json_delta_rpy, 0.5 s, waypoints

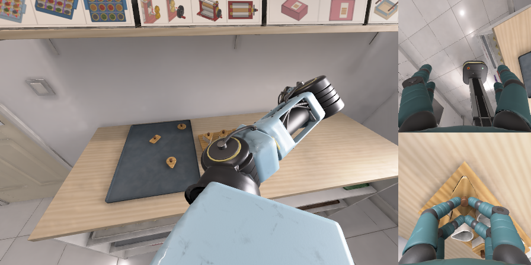R -120 -740 84, 1 0 -100, 19 98 1, 9, tips 19 -13 131, 19 13 131, -19 6 128, -19 -6 128. L 544 190 312, 0 0 -100, 0 -100 0, 112, tips 19 66 131, 19 -66 131, -19 -66 131, -19 66 131. Base. Head -70 42. Camera 79 -81 578, 25 -70 -67, -94 -34 0

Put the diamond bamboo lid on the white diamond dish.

{"right": {"position": {"x": -0.4, "y": -0.2, "z": -14.3}, "rotation": {"roll": 0.1, "pitch": 0.1, "yaw": -0.1}, "grip": 0.00, "thumb": {"thumb_x": 0.0, "thumb_y": 10.4, "thumb_z": -3.9}, "index": {"index_x": 0.0, "index_y": -16.1, "index_z": -7.0}, "middle": {"middle_x": 0.0, "middle_y": -7.1, "middle_z": -3.1}, "ring": {"ring_x": 0.0, "ring_y": 7.1, "ring_z": -3.1}}, "left": {"position": {"x": 0.4, "y": 0.3, "z": -0.3}, "rotation": {"roll": 0.0, "pitch": 0.1, "yaw": 0.0}}, "base": {"forward": 0.2, "left": 0.1, "turn_left": 0.0}, "head": {"pan": 0.1, "tilt": 0.0}}
